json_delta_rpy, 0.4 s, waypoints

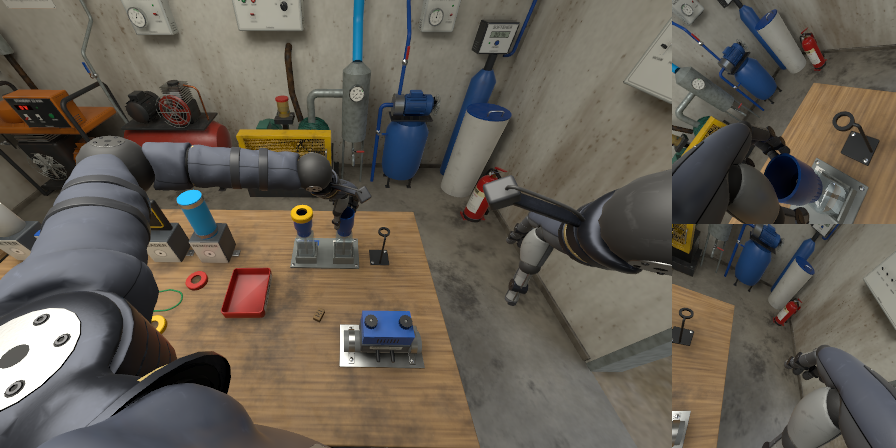R 445 -95 347, 0 0 -100, 100 0 0, 96, tips 15 -12 123, 21 106 124, 4 106 125, -13 107 122, -28 104 102. L 563 251 187, -1 0 -100, -100 5 1, 62, tips 15 -8 125, 24 -85 125, 6 -85 126, -10 -40 66, -21 -39 60. Base. Camera 121 39 668, 61 33 -72, 47 -88 0

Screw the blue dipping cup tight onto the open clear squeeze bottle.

{"right": {"position": {"x": 0.3, "y": -0.3, "z": -0.1}}, "left": {"position": {"x": 0.9, "y": 0.7, "z": -0.1}, "rotation": {"roll": -0.1, "pitch": -0.4, "yaw": 44.5}, "grip": 0.65, "thumb": {"thumb_x": 0.1, "thumb_y": 0.5, "thumb_z": 0.0}, "index": {"index_x": 0.0, "index_y": -0.2, "index_z": 0.0}, "middle": {"middle_x": 0.0, "middle_y": -0.5, "middle_z": 0.0}, "ring": {"ring_x": 0.0, "ring_y": 0.0, "ring_z": 0.2}, "little": {"little_x": 0.1, "little_y": -0.2, "little_z": 0.1}}}
